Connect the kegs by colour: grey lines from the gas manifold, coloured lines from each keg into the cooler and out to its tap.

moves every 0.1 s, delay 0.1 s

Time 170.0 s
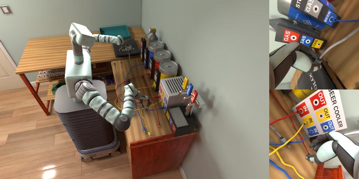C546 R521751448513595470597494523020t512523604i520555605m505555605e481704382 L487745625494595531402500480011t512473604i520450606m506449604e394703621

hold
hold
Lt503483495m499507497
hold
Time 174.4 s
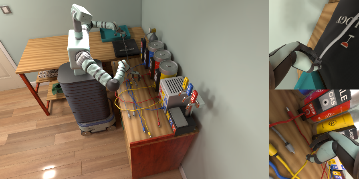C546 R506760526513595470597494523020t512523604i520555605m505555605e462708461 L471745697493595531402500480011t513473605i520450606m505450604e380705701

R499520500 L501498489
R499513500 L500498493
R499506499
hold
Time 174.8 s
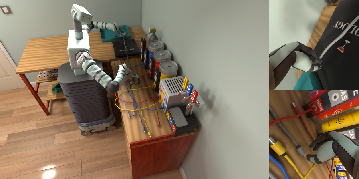C546 R506767526513595470597494523020t512523604i520555605m505555605e461712462 L472745694494595531402500480011t513473605i520450606m505450604e381706700

hold
hold
R499500502
R499503505
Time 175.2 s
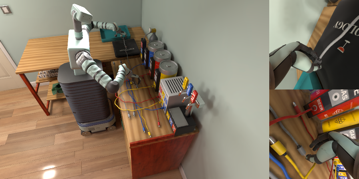C546 R506767527513595470597494523020t512523604i520555605m505555605e461712462 L472745694494595531402500480011t513473605i520450606m505450604e381706700

R500508506501500500500
R500513505
R500515503
R499514500500500500500
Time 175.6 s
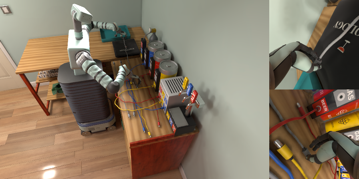C546 R506773529513595471597494523020t512523604i520555605m505555605e461717465 L472745694494595531402500480011t513473605i520450606m505450604e381706700

R499510499
R499504499
R499501499
hold
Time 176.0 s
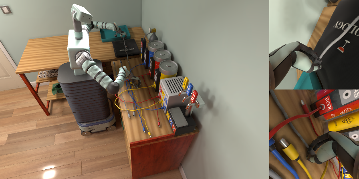C546 R506776529513595471597494523020t512523604i520555605m505555605e461718465 L471745694494595531402500480011t513473605i520450606m505450604e381706700

Rt501500500i500501500
hold
R499501499t501502500i500498500m500497500
Rt501504500i500496500m500495500
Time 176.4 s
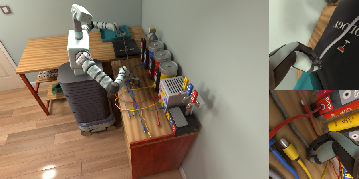C546 R506776529513595471597494523019t512523604i520555605m505555605e461718465 L471745694494595531402500480011t513473605i520450606m505450604e381706700

Rt501505500m500495500
Ri500495500m500495500
Rt500499500i500495500m500500499
Ri500494500
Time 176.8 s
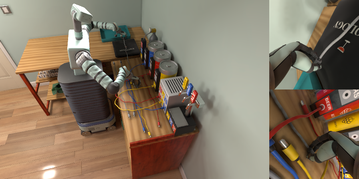C546 R506775529514595471597493523015t512525605i520553606m505551606e461718465 L471745694494595531402500480011t513473605i520450606m505450604e381706700

Ri500493500m500501500
Ri500492499
Ri500490499
Rt501506499i500492498m500498499 Lt502483494i498509497
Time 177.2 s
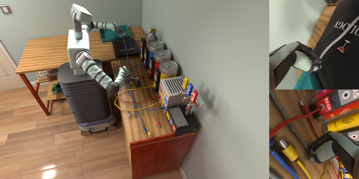C546 R506775529514595471597493523015t512524605i520550608m505552606e461718465 L471745694494595531402500480011t513473605i520450606m505450604e381706700

Rt502515496i499489496m500493497
Rt503523491i497486493m499490495
Rt503525490i497487493m499491496
Rt504526490i497484493m499491496
